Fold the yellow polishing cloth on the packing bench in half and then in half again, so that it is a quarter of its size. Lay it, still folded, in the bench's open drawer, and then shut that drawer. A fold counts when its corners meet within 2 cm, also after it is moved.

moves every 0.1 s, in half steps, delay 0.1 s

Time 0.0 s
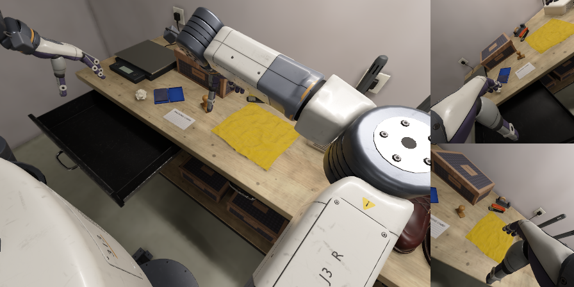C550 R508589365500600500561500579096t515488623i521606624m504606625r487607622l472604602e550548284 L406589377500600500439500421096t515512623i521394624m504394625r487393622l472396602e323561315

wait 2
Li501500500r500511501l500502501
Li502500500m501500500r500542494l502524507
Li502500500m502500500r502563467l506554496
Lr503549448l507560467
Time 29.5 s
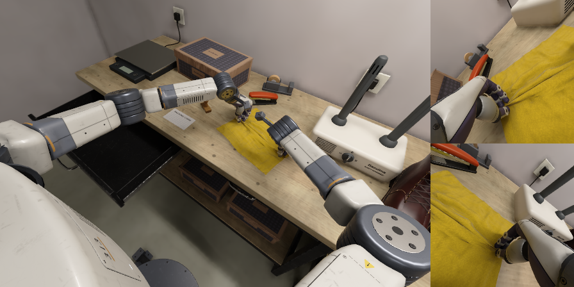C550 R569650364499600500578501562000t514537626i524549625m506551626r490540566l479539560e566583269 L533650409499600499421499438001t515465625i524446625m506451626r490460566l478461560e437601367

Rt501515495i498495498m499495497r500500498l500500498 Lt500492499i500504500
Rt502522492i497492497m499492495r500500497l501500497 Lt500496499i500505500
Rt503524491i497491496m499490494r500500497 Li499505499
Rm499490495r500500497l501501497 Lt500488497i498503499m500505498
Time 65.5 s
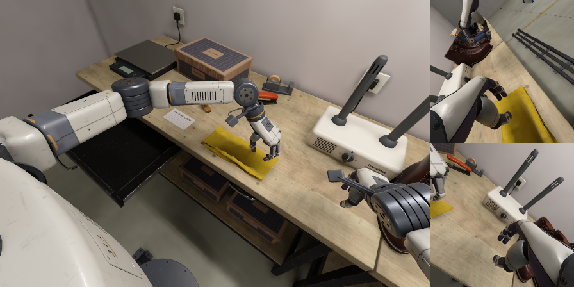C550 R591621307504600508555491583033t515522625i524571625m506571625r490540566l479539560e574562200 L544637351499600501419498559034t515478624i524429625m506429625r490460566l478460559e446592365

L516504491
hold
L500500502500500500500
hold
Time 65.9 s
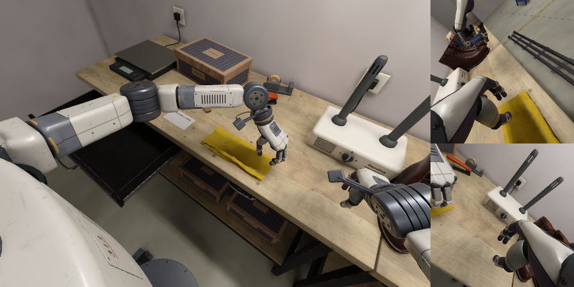C550 R591621307504600508555491583033t515522625i524571625m506571625r490540566l479539560e574562200 L548638349498600502422498562034t515478624i524429625m506429625r490460566l478460559e451592362

hold
hold
hold
L500516502
L499534504
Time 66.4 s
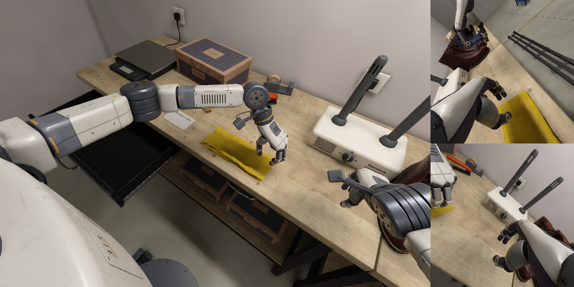C550 R591621307504600508555491583033t515522625i524571625m506571625r490540566l479539560e574562200 L548638349498600502422498562034t515478624i524429625m506429625r490460566l478460559e451592362

L499548504498502500500
L502550502e501518492
L502540502
L500528500
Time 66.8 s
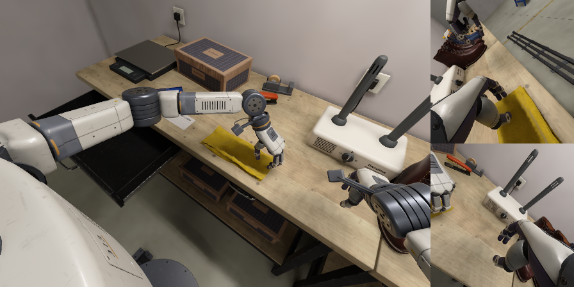C550 R591621307504600508555491583033t515522625i524571625m506571625r490540566l479539560e574562200 L548646350498600501422498563034t515478624i524429625m506429625r490460566l478460559e451596361

L500520498
L500516500
L500510500
L500510502
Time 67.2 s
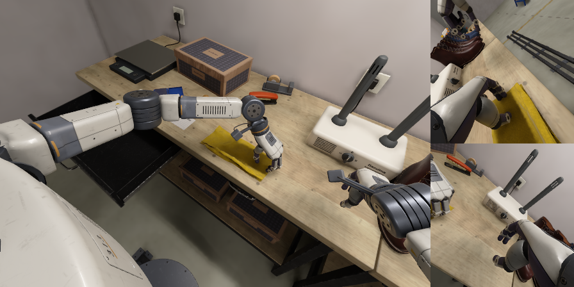C550 R591621307504600508555491583033t515522625i524571625m506571625r490540566l479539560e574562200 L549650350499600501422499563033t515478624i524430625m506430624r490460566l478460559e452598360

L500510502i500499501m500499501
Lt500499500
Li500498501
Lt500495500i500504500m500504501
hold
Lt500495500i500505500m500504500
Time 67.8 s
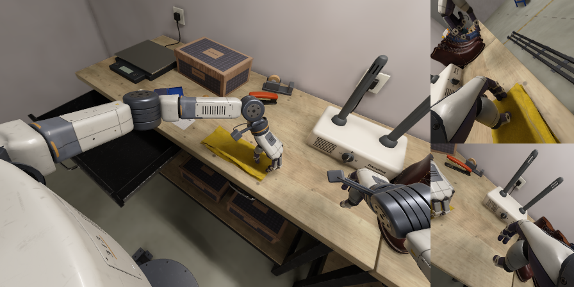C550 R590621307504600508555491583033t515522625i524571625m506571625r490540566l479539560e574562200 L549650350499600500422499563031t515476624i524431625m506431625r490460566l478460559e452598360

Lt500495500i500505500m500505500
hold
Lt500495500i500505500m500504500
Lt500495500i500504500m500504500
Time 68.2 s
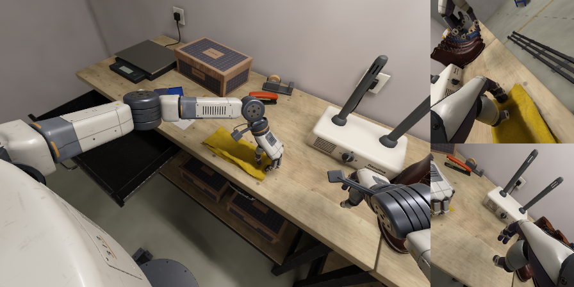C550 R591621307504600508555491583033t515522625i524571625m506571625r490540566l479539560e574562200 L549650349499600501422499563019t515471624i524437625m506437625r490460566l478460559e452598360

Lt500495500i500504500m500504500
Lt500495500i500504500m500504501
Lt500494499i500504500m500504500
Lt500494499i500504500m500504500
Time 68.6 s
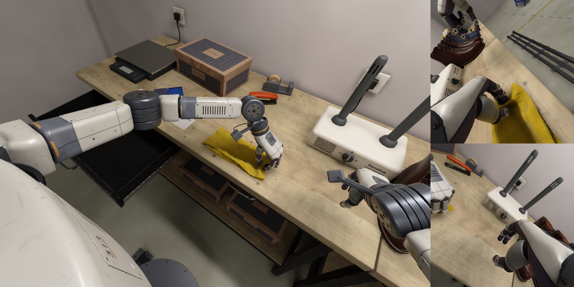C550 R590621307504600508555491583033t515522625i524571625m506571625r490540566l479539560e574562200 L549650350499600501422499563009t515466625i524442625m506442625r490460566l478460559e452598360

Lt500495500i500504500m500504500
Lt500496500i500504500m500504500
Lt500494500i500505500m500504500
Lt501499499m500505500
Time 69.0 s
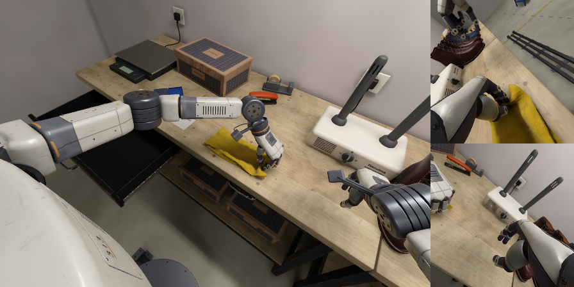C550 R591621307504600508555491583033t515522625i524571625m506571625r490540566l479539560e574562200 L549650349499600501422499563001t514463625i524447625m506446625r490460566l478460559e452598360

Li500506499m500505500
Lt501492498i499503499m500502499
L497510504t501485496i498504498m499502498r500500498l501500499
Lt502480494i498505498m499504497r500500497l501500497
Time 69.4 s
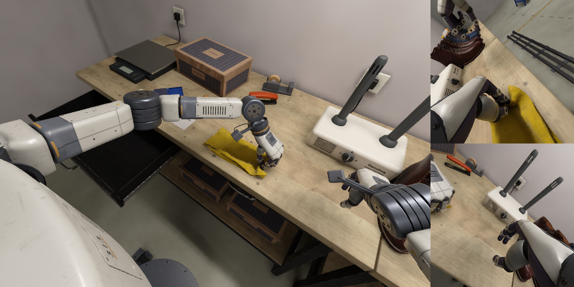C550 R591621307504600508555491583033t515522625i524571625m506571625r490540566l479539560e574562200 L549650349499600501422499563000t514465625i524451625m507450625r490460566l478460559e452598360

Lt503479493i498506497m499506496
Lr500500497l501500497
Lr500500497
Ll500500498
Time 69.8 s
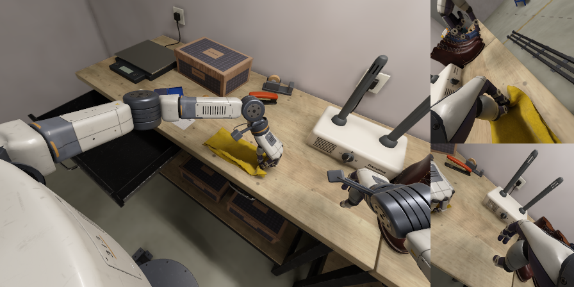C550 R590621307504600508555491583033t515522625i524571625m506571625r490540566l479539560e574562200 L549650349499600501422498563000t514463625i523451625m506448625r491460563l479460556e452598360

Lr500500497l500500498
Ll500500498
Lr499499497l500499498
Ll500499498
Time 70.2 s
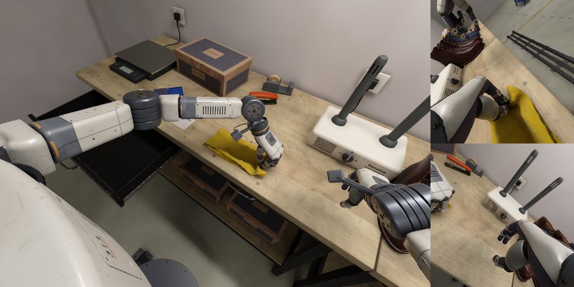C550 R590621307504600508555491583033t515522625i524571625m506571625r490540566l479539560e574562200 L549650349499600501422498563000t514463625i523451625m506448625r491460559l479460553e452598360

hold
Lr500499499l500499499
L499506504t503481494
L495490507t503482495i499505498m500506498r500498499
L488470512t503483495m500505498
L474448522497500495500t503484495
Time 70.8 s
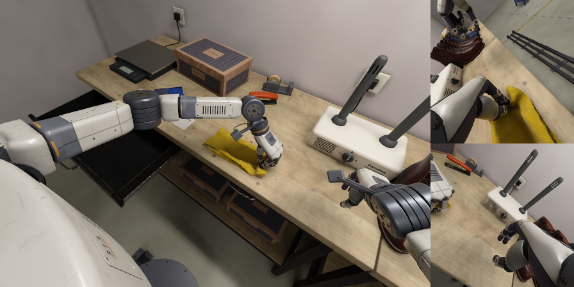C550 R591621307504600508555491583033t515522625i524571625m506571625r490540566l479539560e574562200 L548650350498600501422498563000t513462625i524451625m506448625r490458557l478458551e451598360

L458436533494500491500m500506497
L441444544490500486500
L434458553487500483500e414504539
L429478556485500483500t503485495
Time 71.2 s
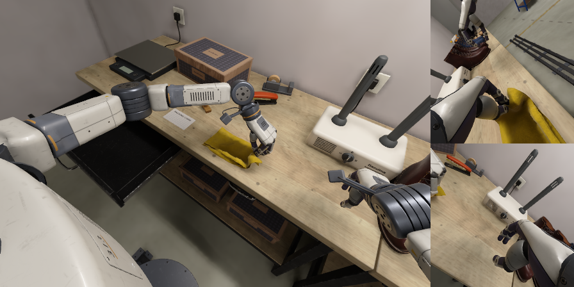C550 R591621307504600508555491583033t515522625i524571625m506571625r490540566l479539560e574562200 L540638356505600497422505563000t513462625i524451625m507448625r490457556l478458551e441596367

L431488555485498483500
L443498545488498486500
L459500533492500490500
L478502518495502495500
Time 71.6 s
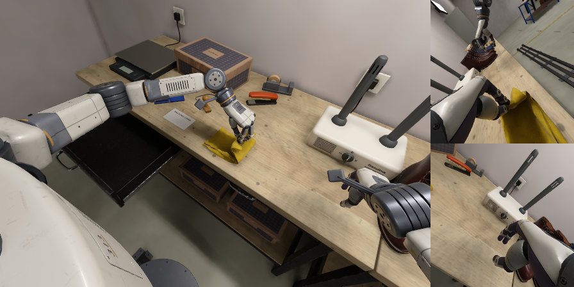C550 R591621307504600508555491583033t515522625i524571625m506571625r490540566l479539560e574562200 L527635367517598488423521560000t513462625i524451625m507448625r490457556l478458551e423600372

L493502507
hold
hold
hold
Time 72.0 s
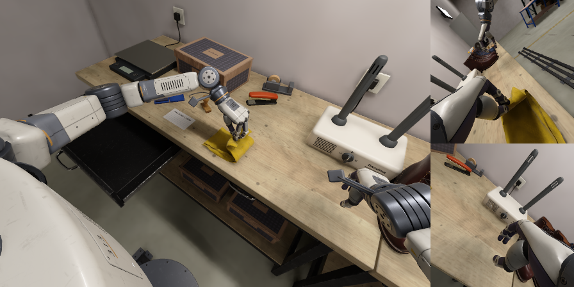C550 R591621307504600508555491583033t515522625i524571625m506571625r490540566l479539560e574562200 L524635369519597485424524561000t513462625i524452625m507448625r490457556l478458551e421601372

hold
hold
L486508508493500493500
L472518517487500483500
L459530527480500476500
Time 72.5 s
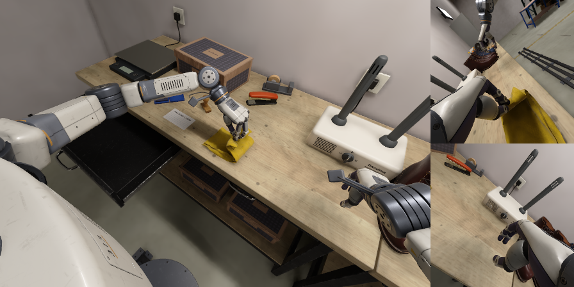C550 R591621307504600508555491583033t515522625i524571625m506571625r490540566l479539560e574562200 L523635369521597484425526560000t513462625i524451625m507448625r490457556l478458551e420602372

L454536530476500473500
L456540529476502473500
L464540522478502474500e475542481
L475534516487500483500
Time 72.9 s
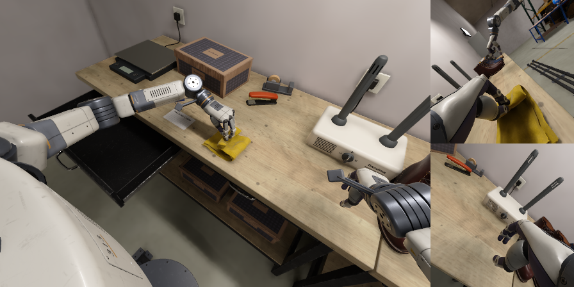C550 R590621307504600508555491583033t515522625i524571625m506571625r490540566l479539560e574562200 L515642375538588469432548555000t513462625i524452625m507448625r490457556l478458551e411613369

L484524511493500493500m499506498
L491512504
hold
hold
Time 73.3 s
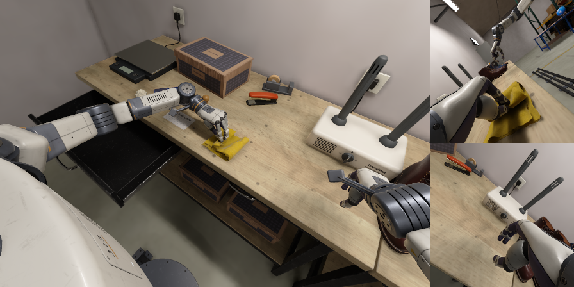C550 R591621307504600508555491583033t515522625i524571625m506571625r490540566l479539560e574562200 L511647377544582463436558551000t513462625i524452625m507448626r490457556l478458551e409617367

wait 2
L500498500t503485496i499503499m499505498
L500496500502500500500t502494498i500496501m500497499r500501502l500500501
L495494505507500507500t502507499i501485502m500487500r500501504l501502506
L488494510513500517500t502515499i500480501m500484499r500501506l501502507
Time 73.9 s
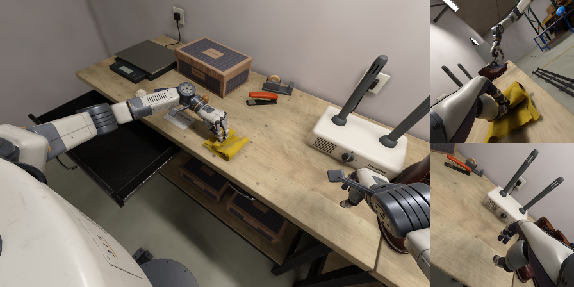C550 R591621307504600508555491583033t515522625i524571625m506571625r490540566l479539560e574562200 L511647377544582464436557552000t513462625i524451625m506447626r490458557l478458551e409617367

L483496515518500524500t501516500i500483500m500485500r500501504
L481498517524500527500i499489499l500501503
L479500517525500529500t500503500r500500502l500500502
L479500517525500531500r500500502l500500501
